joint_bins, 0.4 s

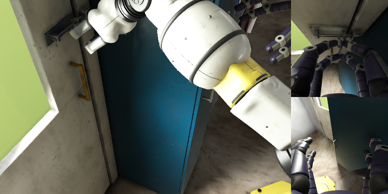R joints 98 41 -46 144 -104 105 -18, 526 -167 1218, 78 29 -55, 37 -93 3, 202, tips 29 -117 235, 29 116 235, -29 116 235, -29 -116 235. L joints 113 6 -93 47 -86 56 -64, 1076 -30 1235, 67 -37 -65, -38 -92 13, 14, tips 29 21 233, 29 -19 233, -29 -10 229, -29 10 229. Torso joints 512. Camera 752 697 1745, 13 -68 -72, -98 -18 -1

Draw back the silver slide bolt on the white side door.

128 128 128 128 128 128 128 255 128 128 128 128 128 128 128 128 128 128 128 128 127 134 130 129 129 128 122 0 128 125 128 128 130 128 128 130 128 128 126 128 128
